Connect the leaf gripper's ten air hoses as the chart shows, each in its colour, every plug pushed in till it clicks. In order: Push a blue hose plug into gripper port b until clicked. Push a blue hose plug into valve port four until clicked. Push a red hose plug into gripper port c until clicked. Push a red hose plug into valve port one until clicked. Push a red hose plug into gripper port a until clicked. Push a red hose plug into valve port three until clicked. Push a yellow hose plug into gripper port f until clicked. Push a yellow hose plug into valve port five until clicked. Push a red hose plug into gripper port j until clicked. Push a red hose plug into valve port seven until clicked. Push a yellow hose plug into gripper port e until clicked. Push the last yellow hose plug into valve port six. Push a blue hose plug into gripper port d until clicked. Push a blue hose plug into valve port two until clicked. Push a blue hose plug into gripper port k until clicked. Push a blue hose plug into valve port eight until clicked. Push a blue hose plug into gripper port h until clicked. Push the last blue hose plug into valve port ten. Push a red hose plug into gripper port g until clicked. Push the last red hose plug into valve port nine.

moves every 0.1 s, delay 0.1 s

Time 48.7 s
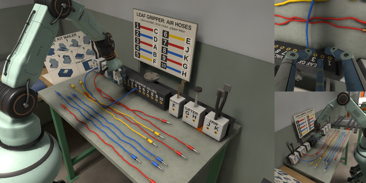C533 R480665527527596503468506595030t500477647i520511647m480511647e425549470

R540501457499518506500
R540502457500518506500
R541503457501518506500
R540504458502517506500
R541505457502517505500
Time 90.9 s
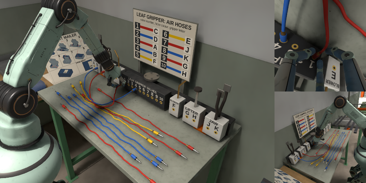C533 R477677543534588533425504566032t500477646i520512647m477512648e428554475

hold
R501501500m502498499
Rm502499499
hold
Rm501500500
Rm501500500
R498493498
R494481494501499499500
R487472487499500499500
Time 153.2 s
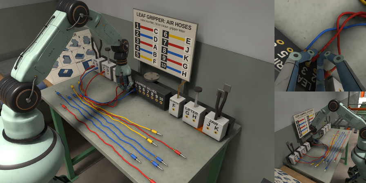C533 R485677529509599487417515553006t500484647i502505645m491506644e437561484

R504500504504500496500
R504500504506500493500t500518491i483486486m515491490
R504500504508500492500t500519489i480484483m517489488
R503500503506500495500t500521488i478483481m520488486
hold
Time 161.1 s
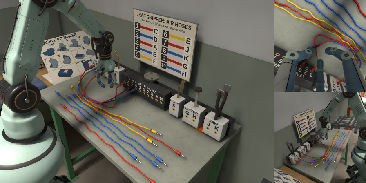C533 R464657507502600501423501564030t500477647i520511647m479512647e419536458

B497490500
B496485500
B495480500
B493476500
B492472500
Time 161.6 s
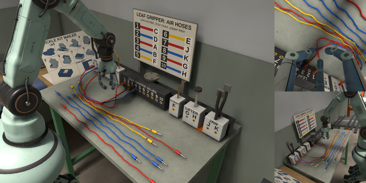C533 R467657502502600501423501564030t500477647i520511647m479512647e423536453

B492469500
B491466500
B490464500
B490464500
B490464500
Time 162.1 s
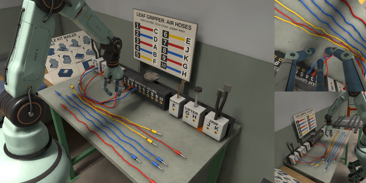C533 R476657486502600501423501564030t500477647i520511647m479512647e431536437

B490464500
B491465500
B492467501
B492469501
B492473500
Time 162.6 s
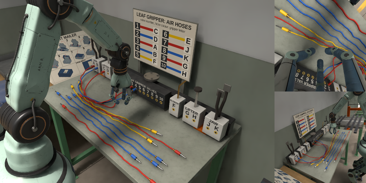C533 R486657469502600501423501564030t500477647i520511647m479512647e441536420

B494477500
B495482500
B496486500
B498491500
hold
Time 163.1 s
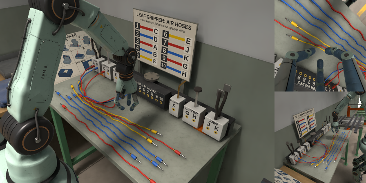C533 R492657458502600501423501564030t500477647i520511647m479512647e447536409

hold
hold
hold
hold
hold
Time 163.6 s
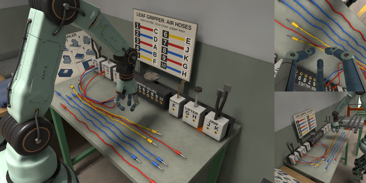C533 R492657458502600501423501564030t500477647i520511647m479512647e447536409

hold
R510510499499503501500
R519519497498508501500
R523522497498518501500
R521520497499528500500
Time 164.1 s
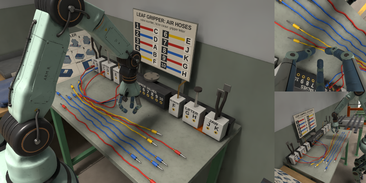C533 R496661457501600499427501568030t500477647i520511647m479512647e452539411

R518518496500532500500
R516515497501532499500
R515514498501532499500
R515514498501532499500
R515514497500532499500
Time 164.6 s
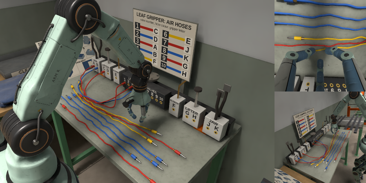C533 R506670455499600499475501597030t500477647i520511647m479512647e461545416

R514514497500531499500
R514515498501529499500
R514516498501526499500
R512516498500519500500
R509514499500512500500
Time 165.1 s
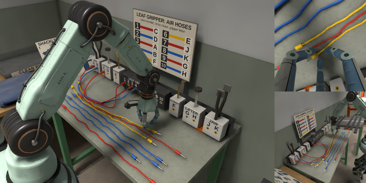C533 R514678454500600500531500595030t500477647i520511647m479512647e468551418

R506508499500506500500
R502503499
hold
hold
R507502500500502500500
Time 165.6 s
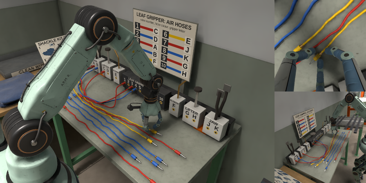C533 R517682453500600500542500591030t500477647i520511647m479512647e471554420

R514504500500503500500
R514505500500503500500
R510506500t500501500i499500500
R505508500500501499500t500506498i492496497m507496497
R501511500t500504500i496498500m504498500
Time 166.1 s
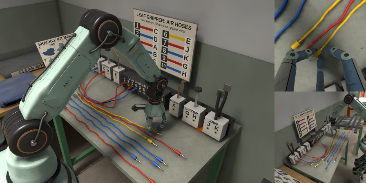C533 R522684453500600500545500589030t500477647i519511647m479512647e475557420

R500510500
R500507500499500501500t500504499i496498499m504498499
R501503501494500504500t500504500i497498500m503498500
R502502502490500507500t500504500i497498500
R502502502492500505500t500503499i498498499m502498499
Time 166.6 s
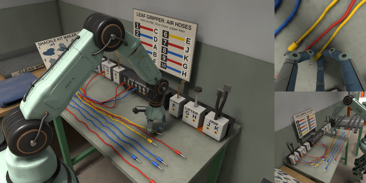C533 R522688453498600497546504589017t500483646i513508645m486509645e477561422

Rt500511494i488493493m511493494
Rt500519489i479488486m520489487
Rt500521488i480487485m520488486
Rt500521488i482486487m514488490
Rt500519489i486487489m508488493
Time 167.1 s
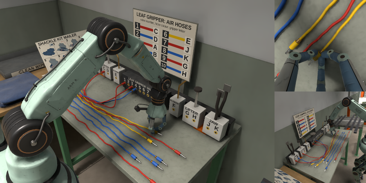C533 R523688454493599490545512588007t500485646i508507643m495507642e478564424

Rt500521488i484485487m510486492
hold
Ri484484487m509486491
Rm509485491
R500498500
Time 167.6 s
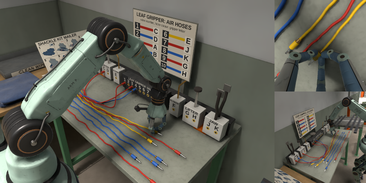C533 R523688454493599490545512588007t500485646i507507643m495507642e478564424

R500485500501500498500
R501470498502500496500t500518490i488485490m505486494
R505456492504499495500t500515492i493487493m500489497
R509449484504499495500t500516491
R512449477504499494500t500516492i487490490m510491492
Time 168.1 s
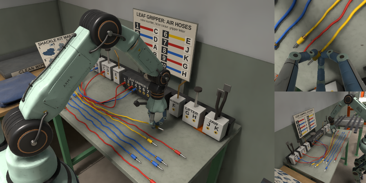C533 R524677452498600493545507589007t500484646i507506644m494506643e473555419

R515451473504499493500
R516453471503499493500t500518491i485489489m513490490
R517453470502499493500t500517492i487489490m511491492
R517455470501498492500t500516493i487490491m510491493
R518455469501498491500t500515493i488490492m509491494
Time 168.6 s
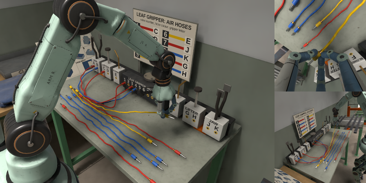C533 R532650438512599500544495590007t500484646i507507644m494507643e460540404

R518455468501497491500t500516492i487490491m510491493
R518455468500497491500t500515492i488490491m509491493
R518455468499497491500t500516492i487489490m510491492
R519456468499497490500
R518456468498496490500
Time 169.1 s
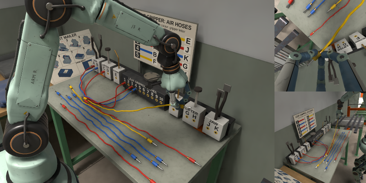C533 R542625421528596503537486592007t500484646i507507644m494507643e448532393

R518456468497496490500
R518455467496496490500t500515492i488490491m509491493
R516459469495496491500t500517491i486488489m511490491
R507478484494492495500t500519490i483487487m513488489
R499500500494488500500t500517491i485488489m512489491
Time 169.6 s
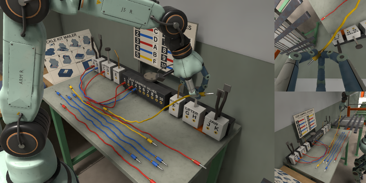C533 R552601403545589501527485595007t500484646i507507644m495507643e440529388

R493522519494484505500t500515492i488490491m509491493
R489536532493481508500
R487542537493479510500
R487543537494479510500
R488543538495479510500t500517491i486489489m511490491
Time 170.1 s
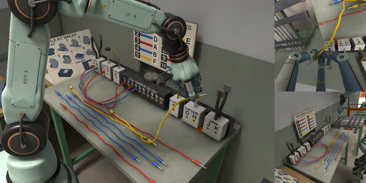C533 R548612413536593503496498600007t500484646i507507644m494507643e444531391

R488542537496480509500t500516492i487489490m510490492
R488542537496480509500t500518490i485488488m512489490
R488542538496481509500t500520489i483487486m514488488
R489542538496481508500t500518490i484488488m513489490
R489543538497481508500t500516492i488489491m510490492
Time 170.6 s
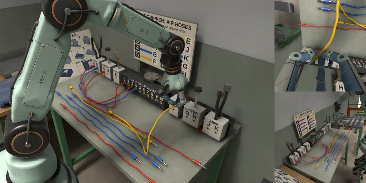C533 R541636434518598503459504591007t500485646i507507644m495507643e458538400

R489542538497482507500t500518490i485488488m512489490
R490542538498483506500t500520489i483487486m514488488
R491543538498484506500t500521488i482486485m515487487
R493543538499485505500
R497539536500487503500i482486486
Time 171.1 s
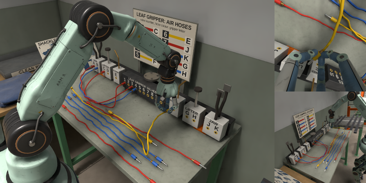C533 R535660455504600500431502572007t500485646i506507644m495507643e471551415

R502533531500490502500
R507525523501494500500
R510517515501497499500
R507508507
Rt500515492i489490491m509490492
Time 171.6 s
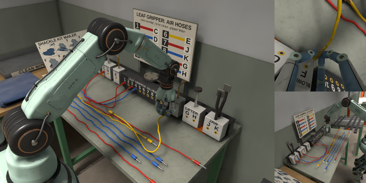C533 R536676470500600500420500560006t500485646i506507644m495507643e479565426

R500500500i489490492m508491493
hold
hold
hold
hold
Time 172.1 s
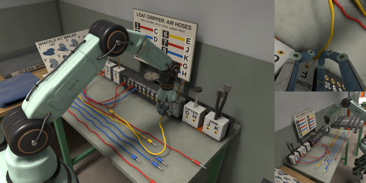C533 R537677471501600500420501560007t500485646i507507644m494507643e479566426

hold
hold
hold
hold
hold
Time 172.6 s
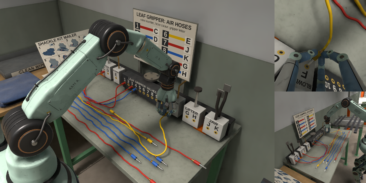C533 R537677471501600500420501560007t500485646i507507644m494507643e479566426

hold
hold
hold
hold
hold
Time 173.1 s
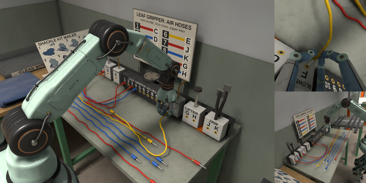C533 R537677471501600500420501560007t500485646i507507644m494507643e479566426

R501500501500499501500
R503500502499497502500
R504500503498496502500
R505499504
R504499505
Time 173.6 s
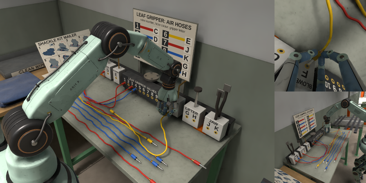C533 R538677471499600499418500557007t500485646i507507644m494507643e480568427

R504500504
R504500504
R504500504502500499500
R504500503504500497500
R503499502505500494500
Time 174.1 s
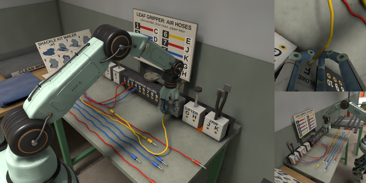C533 R540677474499600499417499556007t500485646i507507644m494507643e481570428

R502499503507500492500
R503500504510500490500t500517491i485488489m511489491
R503500503511500490500t500519490i483487487m514488489
R502499502506500493500t500521488i481486485m516487487
hold
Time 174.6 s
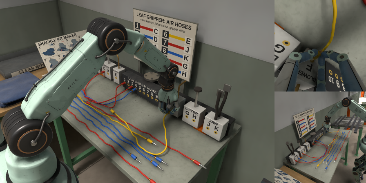C533 R542677475513598514417503556007t500485646i507507644m495507643e478564425

R501499501t500521488
hold
R501499501501500500500
hold
hold
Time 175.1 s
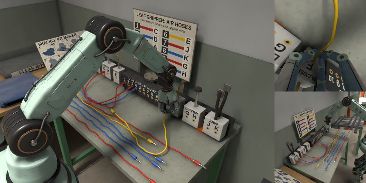C533 R542677475515598515417504556007t500485646i506507644m495508643e477563424

R500500500501500499500t500520489i483486486m515488487
R499501499503501497500t500511494i492492493m506493494
R499501498505501496500t500498499i506500501m493501502
R499501499506502495500t500492501i513504503m486504504
R498502499507502494500t500492501i514504504m486504504
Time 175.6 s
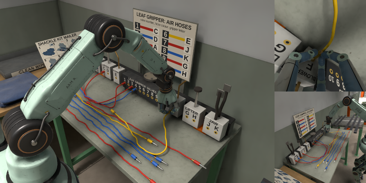C533 R542677475519596519418505557008t500484646i507508643m494508643e476561423

R497503498509502492500t500498501i502498503m499498502
R497502498509502492500t500500501i498498501m503497501
R497501498508503493500t500501500i495497500
R499501498i494497500m505497500
R500501499i495497500m505497500
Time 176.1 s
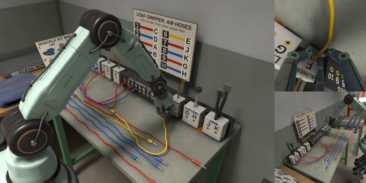C533 R541678475532589532422506562019t500479647i514508647m487508647e474557421

Ri495497500m501499500
Ri494496499m500500499
Rt500506498i492495495m509494495
Rt500518491i478487483m523486484
Rt500528484i469481470m534480471
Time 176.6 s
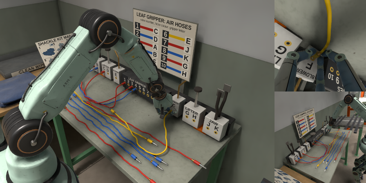C533 R541678475533588533422506562012t500480646i508505647m489507647e474557421

R501500499500500499500t500529481i468480467m533479467
Rt500528482i468481468m532479469
Rm531479469
hold
R500499500
R501499502
